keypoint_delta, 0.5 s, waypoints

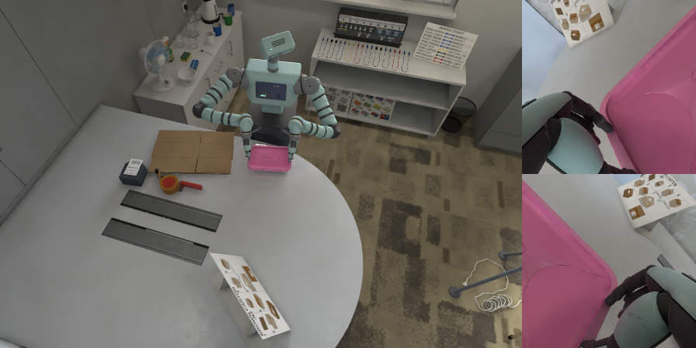R -94 1598 1251, 6 100 -1, -7 0 -100, 30, tips 13 10 104, 13 70 105, 5 37 62. L 143 1598 1233, -5 100 0, 8 0 100, 31, tips 11 -9 104, 12 -69 105, 5 -37 62. Base. Camera 2758, -1 82 57, 100 2 0

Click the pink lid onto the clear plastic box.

R502506497500499508499500494t499494500i500504501m500500499 L502506497501500506501501497t504501500i500495500m500500499 B500500500
